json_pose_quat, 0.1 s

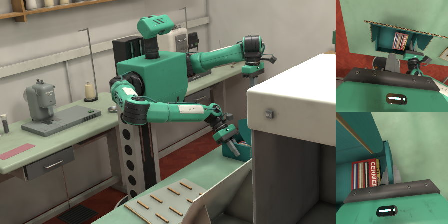R 651 -136 835, 64 0 -76, -1 -100 -1, 9. L 648 7 1074, 2 -1 -100, -1 -100 1, 0. Base. Camera 1647 -1607 1650, -65 69 -32, 74 66 -8
{"right": {"position": [0.651, -0.136, 0.835], "rotation": [0.002, -0.939, 0.007, -0.343], "gripper": 0.009}, "left": {"position": [0.648, 0.007, 1.074], "rotation": [0.005, 1.000, -0.005, 0.011], "gripper": 0.000}, "base": [0.000, 0.000, 0.000]}

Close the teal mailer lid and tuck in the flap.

{"right": {"position": [0.652, -0.136, 0.821], "rotation": [0.004, -0.940, 0.008, -0.342], "gripper": 0.000}, "left": {"position": [0.688, 0.004, 1.103], "rotation": [0.003, 1.000, -0.005, 0.004]}}
